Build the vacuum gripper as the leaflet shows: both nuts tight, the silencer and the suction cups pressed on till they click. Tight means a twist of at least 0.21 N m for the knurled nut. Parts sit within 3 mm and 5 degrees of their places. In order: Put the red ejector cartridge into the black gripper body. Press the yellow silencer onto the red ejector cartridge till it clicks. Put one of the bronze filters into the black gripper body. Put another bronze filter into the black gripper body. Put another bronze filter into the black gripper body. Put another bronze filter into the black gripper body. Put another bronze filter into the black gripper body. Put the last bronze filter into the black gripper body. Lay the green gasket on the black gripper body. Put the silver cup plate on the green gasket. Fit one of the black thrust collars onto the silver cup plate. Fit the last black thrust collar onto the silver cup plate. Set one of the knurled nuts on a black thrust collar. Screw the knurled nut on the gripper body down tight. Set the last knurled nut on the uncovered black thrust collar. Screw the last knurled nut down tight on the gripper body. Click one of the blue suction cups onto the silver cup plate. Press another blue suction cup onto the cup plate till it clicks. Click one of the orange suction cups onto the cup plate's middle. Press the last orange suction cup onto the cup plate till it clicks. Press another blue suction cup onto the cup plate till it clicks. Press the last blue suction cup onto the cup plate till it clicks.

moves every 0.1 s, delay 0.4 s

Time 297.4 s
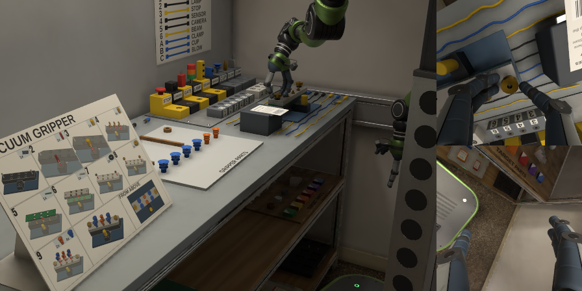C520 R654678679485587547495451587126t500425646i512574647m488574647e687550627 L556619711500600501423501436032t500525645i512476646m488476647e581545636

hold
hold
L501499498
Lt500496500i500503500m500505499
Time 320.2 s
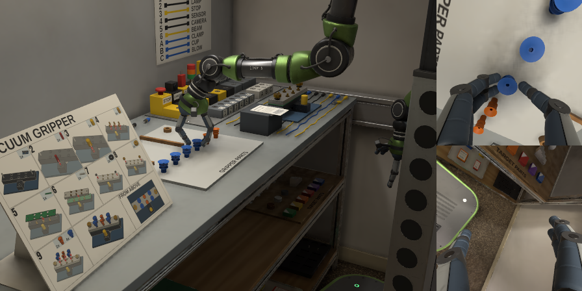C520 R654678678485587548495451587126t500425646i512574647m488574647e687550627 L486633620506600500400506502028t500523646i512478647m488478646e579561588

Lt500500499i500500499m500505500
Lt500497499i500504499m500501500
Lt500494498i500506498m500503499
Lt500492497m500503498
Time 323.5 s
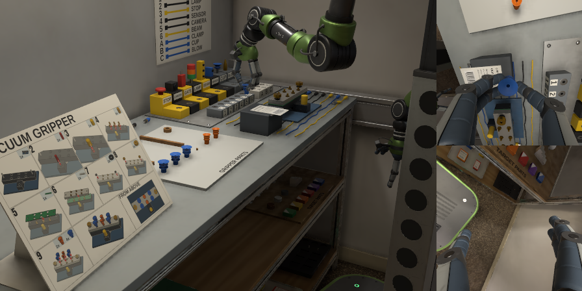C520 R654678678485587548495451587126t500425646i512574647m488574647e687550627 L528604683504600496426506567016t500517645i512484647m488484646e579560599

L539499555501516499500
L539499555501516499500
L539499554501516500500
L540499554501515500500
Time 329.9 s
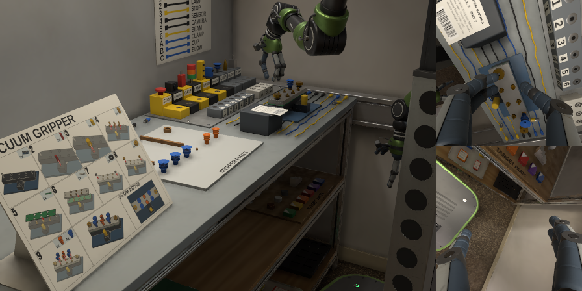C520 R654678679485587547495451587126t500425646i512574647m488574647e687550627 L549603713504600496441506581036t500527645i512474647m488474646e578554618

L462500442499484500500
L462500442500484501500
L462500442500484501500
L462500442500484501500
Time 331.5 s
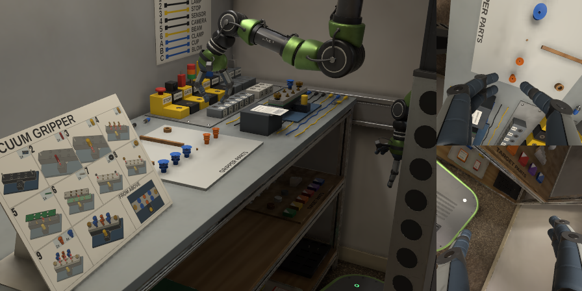C520 R654678678485587548495451587126t500425646i512574647m488574647e687550627 L500603638506600499402506521036t500527645i512474647m488474646e584561587

L476543463499489501500
L483553475499493501500
L491551486
L497542494
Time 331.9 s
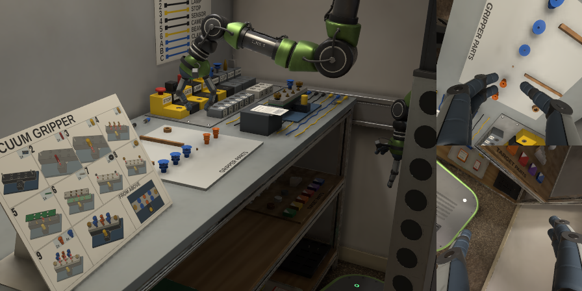C520 R654678678485587548495451587126t500425646i512574647m488574647e687550627 L486605616507600501400507500036t500527645i512474647m488474646e580561587

L500525498
hold
hold
hold
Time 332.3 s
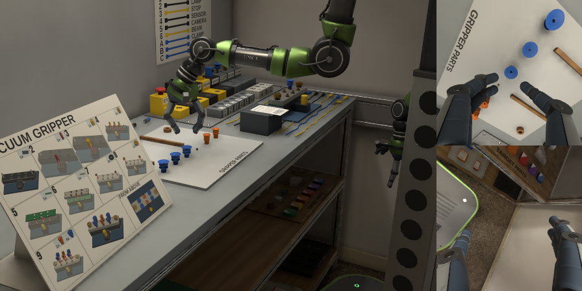C520 R654678678485587548495451587126t500425646i512574647m488574647e687550627 L479621606507600501401507490036t500527645i512474647m488474646e577560587

hold
hold
hold
hold
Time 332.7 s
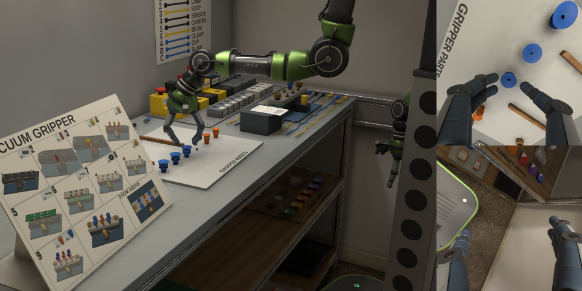C520 R654678678485587548495451587126t500425646i512574647m488574647e687550627 L479627605506600501401506489036t500527645i512474647m488474646e576560587

hold
L501500502
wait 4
L501505500
L501511500
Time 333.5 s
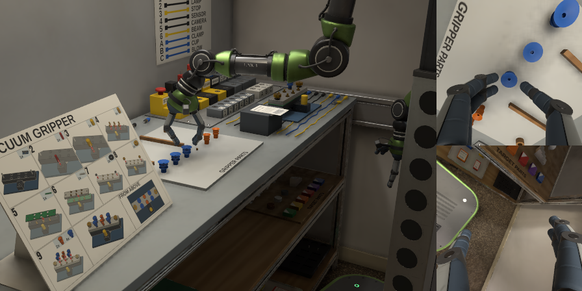C520 R654678678485587548495451587126t500425646i512574647m488574647e687550627 L479627606506600501401506490036t500527645i512474647m488474646e576560587

L501514500
L501514500
L501510500
L501507500
hold
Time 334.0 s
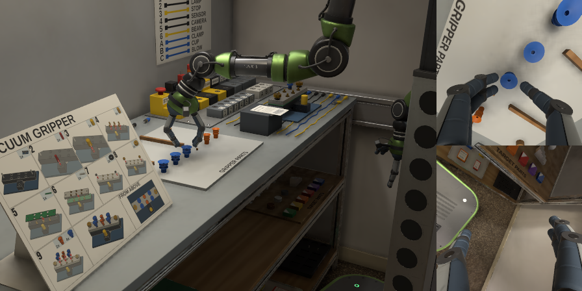C520 R654678678485587548495451587126t500425646i512574647m488574647e687550627 L479629606506600501401506490036t500527645i512474647m488474646e576560587

L500501500
hold
Lt500496500i500505500m500504500
Lt500495500
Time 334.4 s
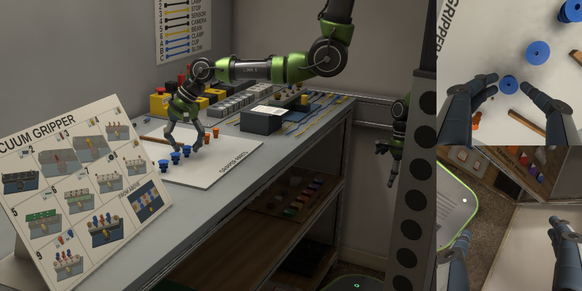C520 R654678678485587548495451587126t500425646i512574647m488574647e687550627 L479633606506600501401506490036t500527645i512474647m488474646e576560587

Lt500495500i500505500m500504500
Lt500495500i500506500m500504500
Lt500495500i500505500m500504500
Lt500495500i500505500m500504500
Lt500495500i500506500m500504500
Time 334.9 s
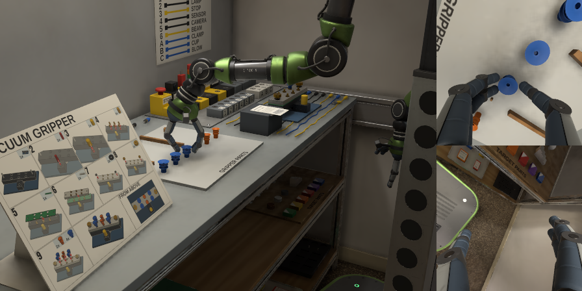C520 R654678678485587548495451587126t500425646i512574647m488574647e687550627 L479633606506600501401506490031t500524645i512477647m488476646e575560587

Lt500501500i500501499m500504500
L501500500m500504500
Li500500499m500505500
Lm500505500
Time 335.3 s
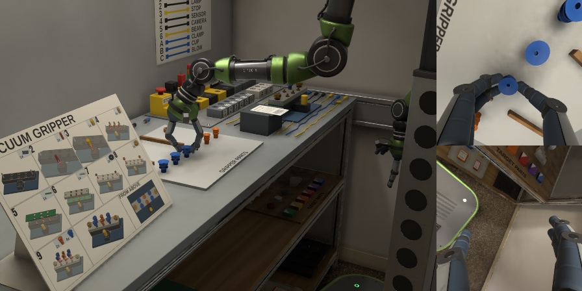C520 R654678678485587548495451587126t500425646i512574647m488574647e687550627 L479633606506600501401506490021t500519646i512481647m488481646e575560587

Lt500498499i500501500m500500499
Lt500494498i500503499m500501499
Lt500493498i500504499m500502499
hold
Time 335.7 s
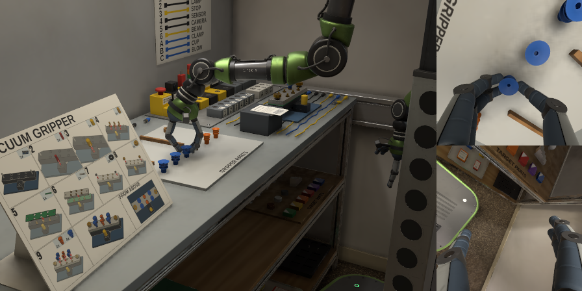C520 R654678678485587548495451587126t500425646i512574647m488574647e687550627 L479633606506600501401506490020t500521646i512482647m488484647e575560587

L501493500i500505499m500505499
L501481500m500505498
L501465500500502500500
L502449502500506500500i500505498
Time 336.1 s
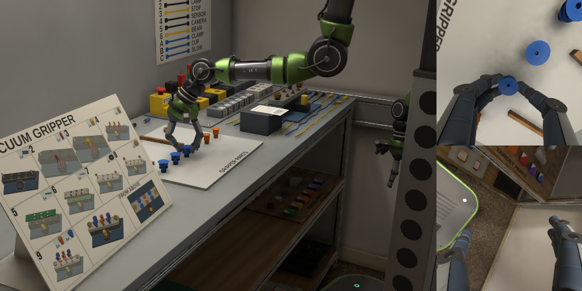C520 R654678678485587548495451587126t500425646i512574647m488574647e687550627 L479633606506600501401506490018t500519645i512482647m488484646e575560587

L506440506500509500500
L511437512500511500500t500494498i500506498
L518443522500512500500t500493498m500505498
L526453534500514499500t500492497i500507498m500506498
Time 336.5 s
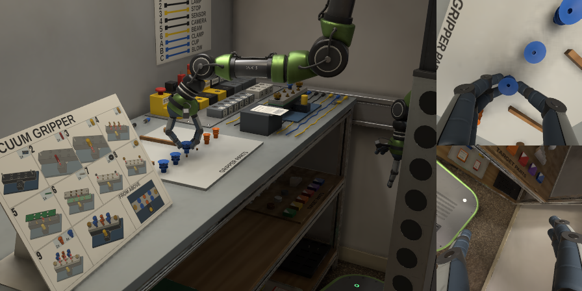C520 R654678678485587548495451587126t500425646i512574647m488574647e687550627 L479628606506600501401506490017t500519645i512482647m488485646e576560587

L533467543500515499500
L538481550500515499500
L540491552500515499500t500493498
L541497554501516500500
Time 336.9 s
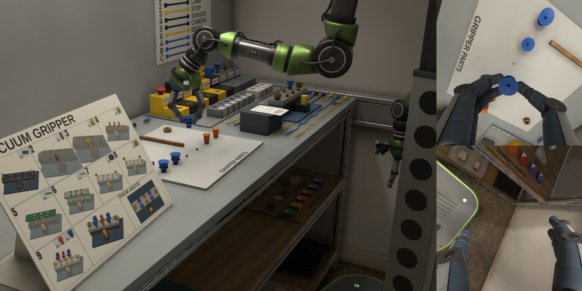C520 R654678678485587548495451587126t500425646i512574647m488574647e687550627 L482609609505600500400505501017t500518645i512483646m488485646e579561587

L541499554501516500500
L542500554501516500500
L541500554501516499500
L542501554501516499500
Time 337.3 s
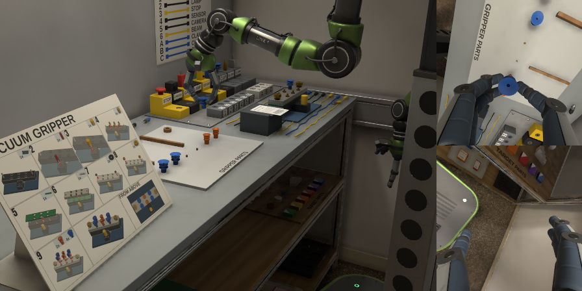C520 R654678678485587548495451587126t500425646i512574647m488574647e687550627 L491600623506600499401506516017t500518645i512483646m488485646e583561586

L541500555500516499500
L541500555500516499500
L541500555501516499500
L541500555501516499500
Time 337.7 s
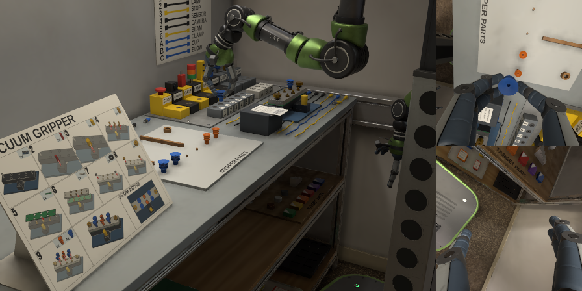C520 R654678678485587548495451587126t500425646i512574647m488574647e687550627 L506600643505600497407505536017t500518645i512483646m488485646e586561585

L541500554501516500500
L541499554501516500500
L541500554501516500500
L541499554501516499500
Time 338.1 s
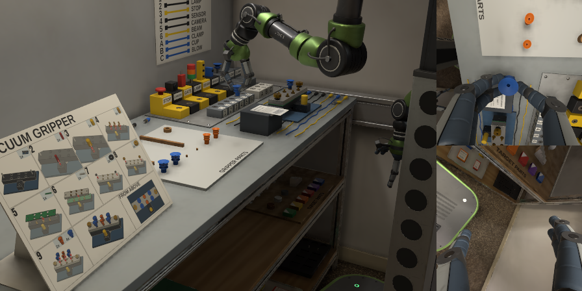C520 R654678678485587548495451587126t500425646i512574647m488574647e687550627 L520600661505600496415506553017t500518645i512483646m488485646e584561588

L541500554501516499500
L541499554500516499500
L542499554500516500500
L542499554501516500500
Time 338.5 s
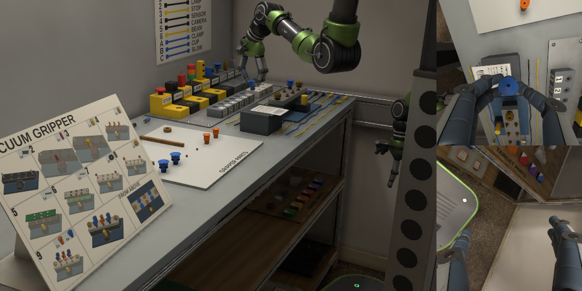C520 R654678678485587548495451587126t500425646i512574647m488574647e687550627 L533600680504600495427506568017t500518645i512483646m488485646e582560595

L542499553501516500500
L541499553501516499500
L541499553501516499500
L541499553501516499500
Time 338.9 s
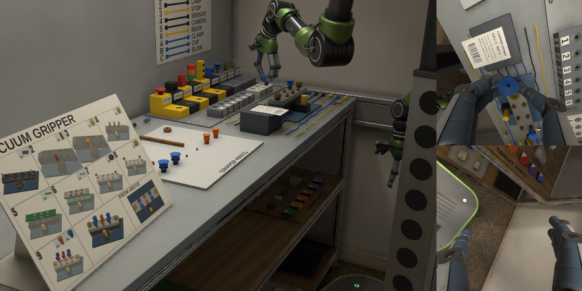C520 R654678678485587548495451587126t500425646i512574647m488574647e687550627 L546600698503600494441507580017t500518645i512483646m488485646e580558606

L541500553501516500500
L541501553501516500500
L539508551501514500500
L537518547
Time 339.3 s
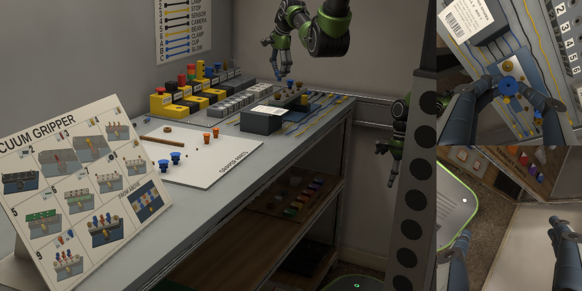C520 R654678678485587548495451587126t500425646i512574647m488574647e687550627 L560600717502600494456506590017t500518645i512483646m488485646e581554620

L529527537
L519530523
L509525510
hold
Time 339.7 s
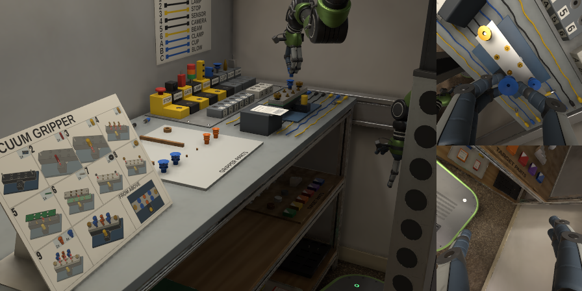C520 R654678679485587547495451587126t500425646i512574647m488574647e687550627 L573601735501600494474506596017t500518645i512483646m488485646e583546635

hold
L499501498t500496499i500505498m500504499
hold
hold
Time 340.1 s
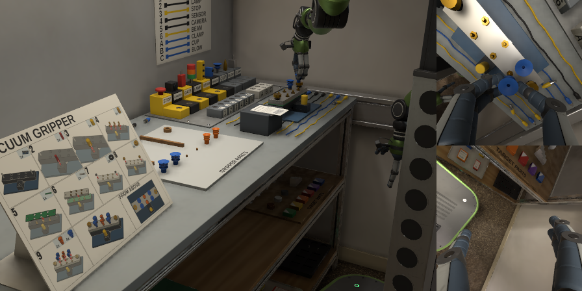C520 R654678679485587547495451587126t500425646i512574647m488574647e687550627 L581610746501600493477507597017t500518645i512483646m488486646e586538647

hold
hold
hold
hold
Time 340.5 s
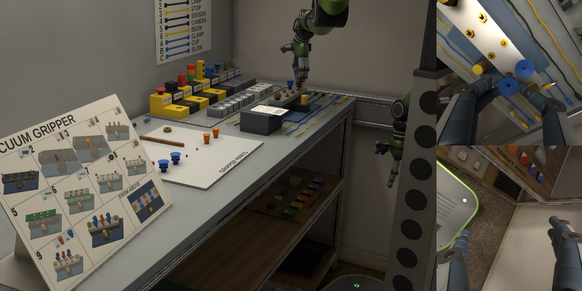C520 R654678678485587547495451587126t500425646i512574647m488574647e687550627 L581612745501600494477506597017t500519645i512483646m488485646e586537647

L499499497
hold
hold
hold
hold
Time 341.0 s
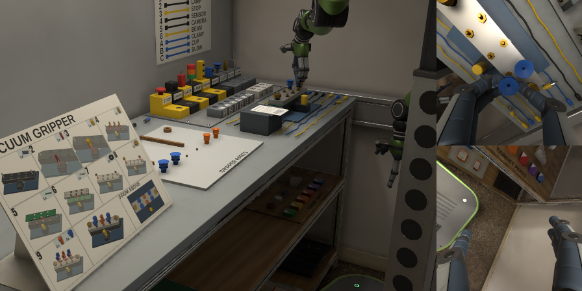C520 R654678679485587547495451587126t500425646i512574647m488574647e687550627 L581612746501600494477506597017t500519645i512483646m488485646e586537647

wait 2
L501499498
L501500498501501501500
L502501497501501502500
L501503497
L501504498501500501500
L500505498
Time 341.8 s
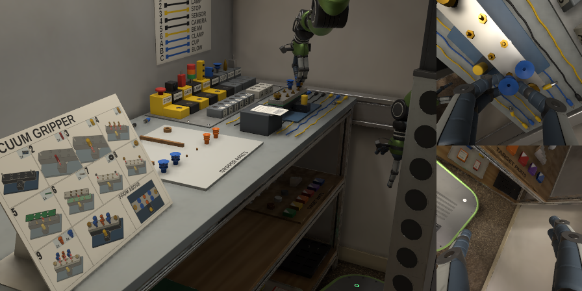C520 R654678679485587547495451587126t500425646i512574647m488574647e687550627 L581612745501600494477506597017t500519645i512483646m488485646e586538647

L500506498
L500506498
L500506499
L500506499
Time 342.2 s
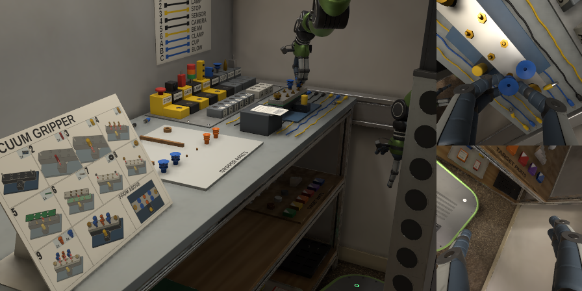C520 R654678679485587547495451587126t500425646i512574647m488574647e687550627 L581613745499600495477504597017t500519645i512483646m488485646e586538646

L500505499
hold
L500502498t500495498i500506498
Lt500494498m500505498
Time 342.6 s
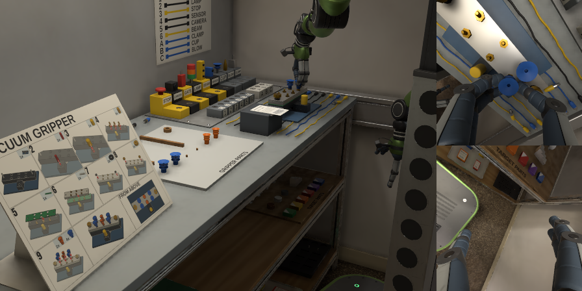C520 R654678679485587547495451587126t500425646i512574647m488574647e687550627 L581615745499600495477504597017t500519645i512483646m488486646e586538646

Lt500493498i500507498m500506498
hold
Lt500495499i500505499m500504499
L500500498t500498500i500502500m500501500
L500499498t500501500i500499500m500499500
Lt500502500i500498500m500498500
L500497498t500503500i500496500m500496500
L500487498t500503500
L499475496500499500500m500497500
L489467486500495500500m500497500
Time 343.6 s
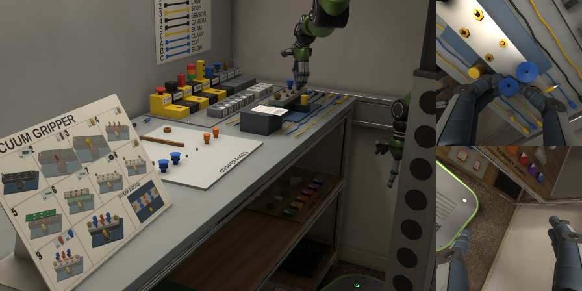C520 R654678679485587547495451587126t500425646i512574647m488574647e687550627 L581616745499600496477504597019t500520645i512482646m488485646e586538647

L478466472500491500500m500497500
L466476459500487500500i500499500
L459485451500486500500m500497500
L456494447500485500500t500501500i500499500
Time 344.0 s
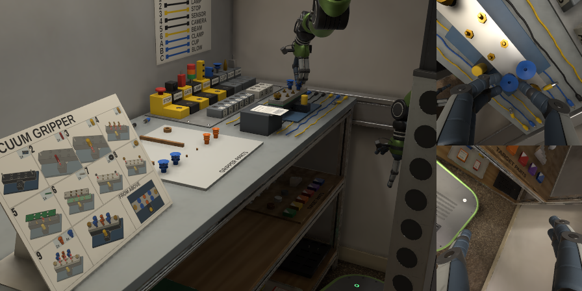C520 R654678679485587547495451587126t500425646i512574647m488574647e687550627 L581611745499600496477504597026t500524646i512479646m488481646e586539645

L455498446500485500500i500499500
L455500446500484500500
L455500447500484500500
L455500447500485500500
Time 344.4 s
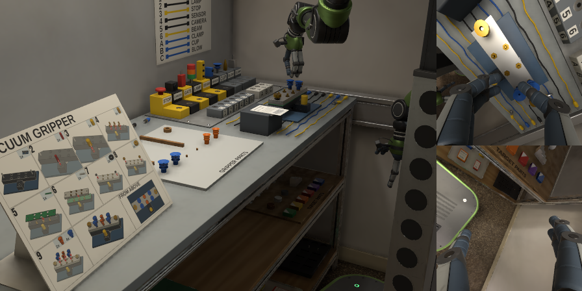C520 R654678678485587547495451587126t500425646i512574647m488574647e687550627 L570604732500600496463504593028t500523645i512478646m488478646e584547633

L455500446500485500500
L455500446500485500500
L455499446500485500500
L456499447499485500500
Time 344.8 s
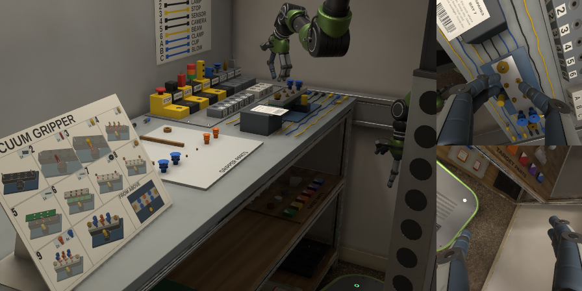C520 R654678678485587547495451587126t500425646i512574647m488574647e687550627 L555604714501600497447503585030t500524645i512477646m488477646e581555618

L456499447499485501500
L456500447500485501500
L455500447500485501500
L455500447500485500500
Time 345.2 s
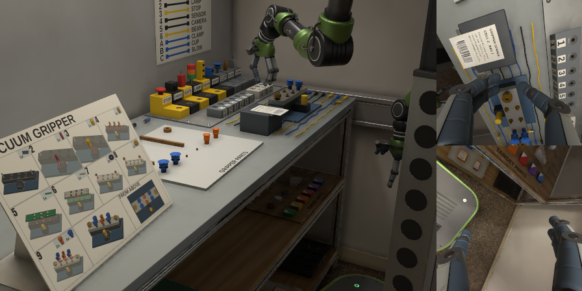C520 R654678678485587547495451587126t500425646i512574647m488574647e687550627 L540604696502600498433503574030t500524645i512477646m488477646e580558605

L455500447500485500500
L456501447499485501500
L456504448499485501500
L459514451499484501500
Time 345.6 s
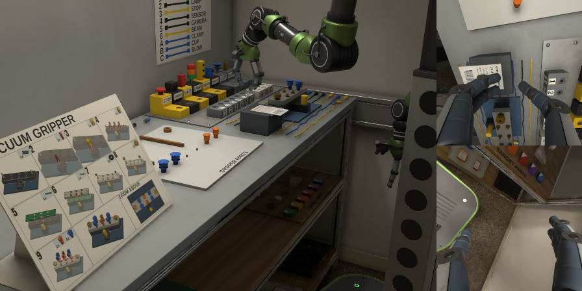C520 R654678678485587548495451587126t500425646i512574647m488574647e687550627 L525604679502600499421503562030t500524645i512477646m488477646e581560596

L463527456500485501500
L472543466500488501500
L480553476500491501500
L489551486
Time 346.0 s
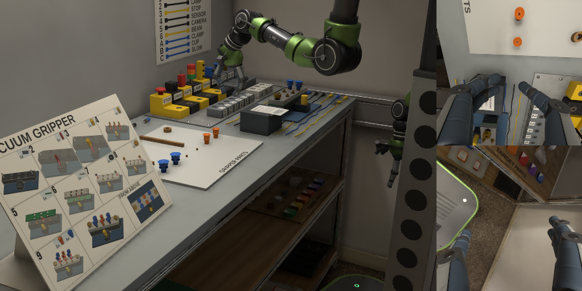C520 R654678678485587548495451587126t500425646i512574647m488574647e687550627 L512604663503600499413503549030t500524645i512477646m488477646e582561591

L495541493
L499525498
hold
L501503500
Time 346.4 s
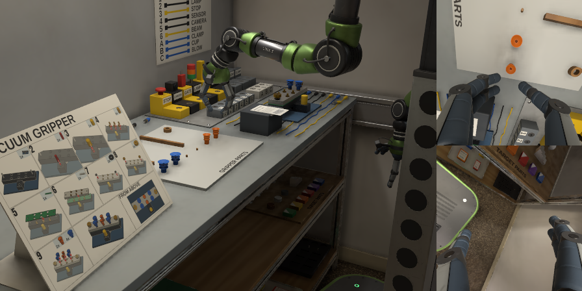C520 R654678678485587548495451587126t500425646i512574647m488574647e687550627 L501618650503600499406503534030t500524645i512477646m488477646e582561589

hold
hold
hold
hold
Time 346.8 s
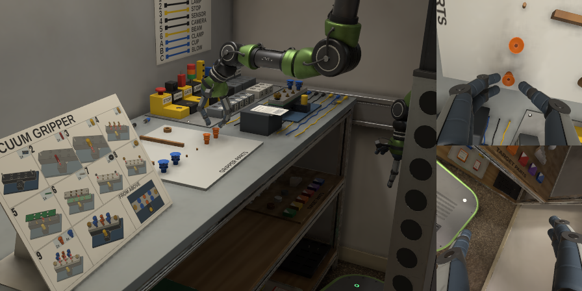C520 R654678678485587548495451587126t500425646i512574647m488574647e687550627 L500627649503600499406503533030t500524645i512477646m488477646e581561589

hold
hold
L501500501
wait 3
L501506499
L501511499
L501515499
